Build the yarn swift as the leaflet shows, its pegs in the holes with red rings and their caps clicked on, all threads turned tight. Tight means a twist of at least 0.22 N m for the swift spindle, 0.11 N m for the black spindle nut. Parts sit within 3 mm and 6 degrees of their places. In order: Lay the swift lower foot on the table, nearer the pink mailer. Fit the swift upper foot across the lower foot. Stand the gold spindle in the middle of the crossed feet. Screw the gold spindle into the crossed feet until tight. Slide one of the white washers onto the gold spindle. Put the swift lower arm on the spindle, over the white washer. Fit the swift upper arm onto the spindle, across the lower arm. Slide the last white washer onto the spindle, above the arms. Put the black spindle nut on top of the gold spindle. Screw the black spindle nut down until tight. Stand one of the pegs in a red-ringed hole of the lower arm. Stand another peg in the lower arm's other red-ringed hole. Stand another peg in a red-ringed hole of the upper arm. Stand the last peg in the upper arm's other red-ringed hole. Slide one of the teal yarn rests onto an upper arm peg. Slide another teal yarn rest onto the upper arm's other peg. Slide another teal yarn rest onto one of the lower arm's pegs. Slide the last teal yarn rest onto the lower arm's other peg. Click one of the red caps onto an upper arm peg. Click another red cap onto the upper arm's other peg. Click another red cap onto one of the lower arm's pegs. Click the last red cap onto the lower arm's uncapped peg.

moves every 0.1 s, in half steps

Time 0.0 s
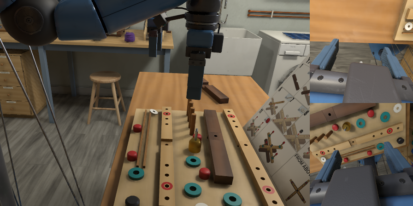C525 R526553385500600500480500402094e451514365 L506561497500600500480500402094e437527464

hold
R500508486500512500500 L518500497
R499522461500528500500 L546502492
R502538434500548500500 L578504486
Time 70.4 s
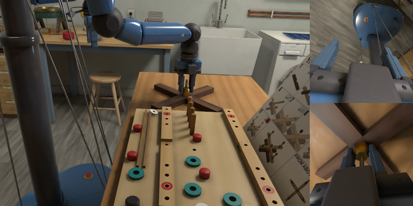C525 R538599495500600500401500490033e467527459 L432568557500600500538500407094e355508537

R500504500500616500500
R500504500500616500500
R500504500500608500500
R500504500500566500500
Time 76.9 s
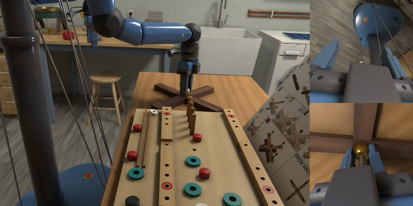C525 R538599495500600500437500423033e467527459 L432568557500600500538500407094e355508537

R502504499500616500500
R500504500502616499500
R500504500502616499500
R500506500500616500500
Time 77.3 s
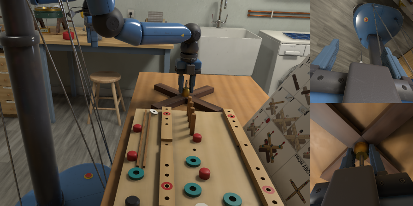C525 R538599495500600500400500500033e467527459 L433568557500600500538500407094e355508537

R500506500500618500500
R500506500502618499500
R500506500500608500500
R500504500500566500500
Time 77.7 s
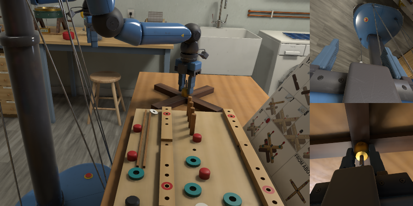C525 R538599495500600500432500573033e467527459 L432568557500600500538500407094e355508537

R499504498500524500500
hold
hold
R500504500500500500512
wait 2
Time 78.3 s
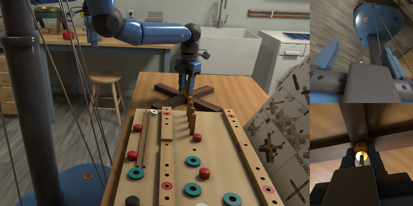C525 R538599495500600500435500576033e467527459 L432568557500600500538500407094e355508537

hold
R500504500
hold
R500500500500492500500
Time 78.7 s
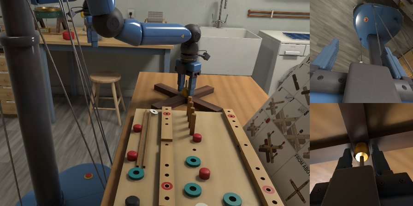C525 R538600495500600500435500576045e467527459 L433568557500600500538500407094e355508537

R499496498500452500500
R500496500500412500500
R500498500500394500500
R500498500500390500500
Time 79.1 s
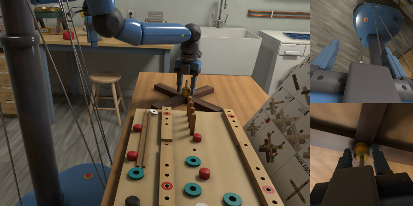C525 R538599495500600500404500530045e467527459 L433568557500600500538500407094e355508537

R500500500500390500500
R500500500500390500500
R502498499500390500500
R500498500500390500500
